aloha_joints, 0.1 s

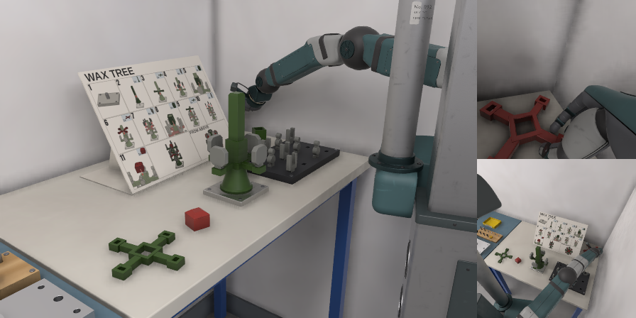R joints -55 74 42 19 39, 507 692 817, -18 41 -90, 91 41 0, 10, tips 15 29 124, 15 64 126, 6 44 74. Torso joints 580. Base. Camera -824 184 1220, 89 32 -34, 34 -94 1
[-0.957, 1.298, 0.730, 0.338, 0.688, 0.10, 0.015, 0.029, 0.124, 0.015, 0.064, 0.126, 0.006, 0.044, 0.074, 0.580, 0.000, 0.000, 0.000]

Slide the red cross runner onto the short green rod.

[-0.957, 1.298, 0.729, 0.339, 0.688, 0.04, 0.015, 0.033, 0.124, 0.016, 0.057, 0.126, 0.006, 0.044, 0.075, 0.580, 0.000, 0.000, 0.000]
